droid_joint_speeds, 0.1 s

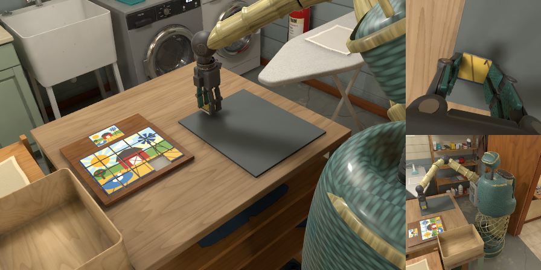R joints 130 27 34 91 130 61 126, 819 -208 47, 0 0 -100, -100 1 0, 50. Torso joints 518. Base. Camera -112 534 794, 64 -48 -59, -65 -76 -8

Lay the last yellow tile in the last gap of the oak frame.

[0.05, -0.05, 0.22, 0.12, -0.06, 0.09, -0.46, 0.59, 0.000, 0.000, 0.000, 0.00]
